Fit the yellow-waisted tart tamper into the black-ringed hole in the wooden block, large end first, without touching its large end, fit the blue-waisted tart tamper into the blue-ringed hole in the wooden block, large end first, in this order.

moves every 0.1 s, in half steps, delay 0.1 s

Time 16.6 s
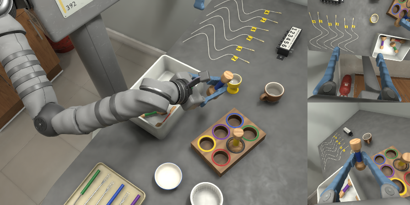C555 R529676374573551546542521411016e402666353 L527640438500600500436500423124e548596516

R545542450495480456500
R541546451495482456500
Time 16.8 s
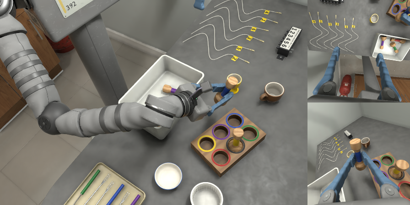C555 R532679371575544549547516413016e403667354 L527640438500600500436500423124e548596516

R536548458494484460500
R530546465495488466500
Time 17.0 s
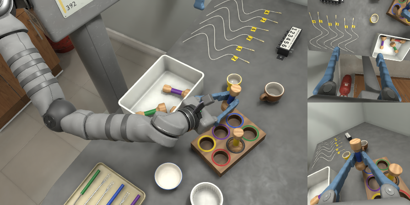C555 R536683366577535553554509416016e406668357 L527640438500600500436500423124e548596516

R520540478496492478500
R510536488
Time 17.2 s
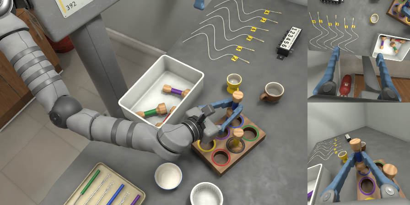C555 R539687363578527556558502419016e411668361 L527640438500600500437500423124e548596516

R504524497
hold
